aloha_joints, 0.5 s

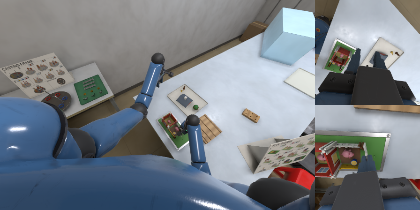R joints -15 -6 109 0 -103 46, 388 -134 93, 0 -1 -100, -51 -86 0, 3. L joints -8 39 81 0 -113 79, 653 130 294, 12 -2 -99, 94 -33 12, 36. Torso joints 731. Base. Camera 97 15 893, 51 12 -85, 23 -97 0
[-0.148, 0.688, 1.406, 0.001, -1.974, 1.384, 0.39, -0.267, -0.101, 1.898, -0.008, -1.796, 0.795, 0.04, 0.731, 0.000, 0.000, 0.000]

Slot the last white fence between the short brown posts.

[-0.148, 0.688, 1.408, 0.002, -1.974, 1.384, 0.39, -0.364, -0.092, 1.868, 0.001, -1.776, 1.115, 0.00, 0.731, 0.000, 0.000, 0.000]
